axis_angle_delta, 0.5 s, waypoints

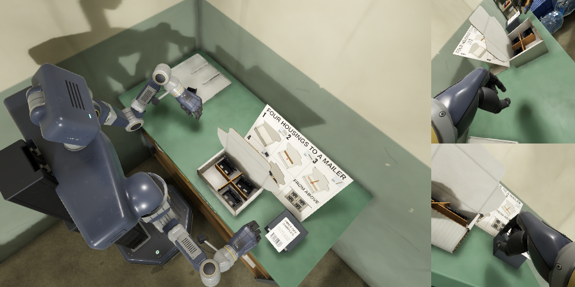R 317 -460 911, 68 0 -73, 73 0 68, 5, tips 15 32 124, 16 62 126, 7 43 74, -10 40 66, -22 39 59. L 447 51 956, 12 -9 -99, -28 95 -12, 7, tips 15 -31 124, 15 -63 125, 6 -43 74, -10 -40 66, -22 -39 60. Base. Camera 93 -473 1906, 32 33 -89, 75 -66 2

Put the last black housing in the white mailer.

right position: 0.0 0.0 0.0; gripper: 0.5; thumb: 0.0 0.0 0.0; index: 0.0 0.1 0.0; middle: 0.0 0.0 -0.1; ring: 0.0 0.0 0.0; little: 0.0 0.0 -0.1
left position: 8.3 16.7 -3.2; rotation: 0.34 0.51 0.79 11.4; gripper: 0.8; thumb: 0.0 0.0 0.0; index: 0.0 0.0 0.0; middle: 0.0 0.0 0.0; ring: 0.0 0.0 0.0; little: 0.0 0.0 0.0
base: 0.0 0.0 0.0
